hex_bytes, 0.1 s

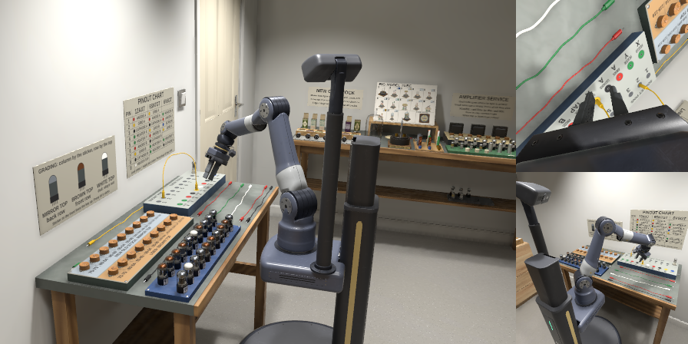R -195 647 2011, -39 88 -26, -50 -44 -75, 30. Base. Camera 767, 1 29 96, 100 -3 0

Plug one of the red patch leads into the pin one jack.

83E8528268098498D7B9E800800800
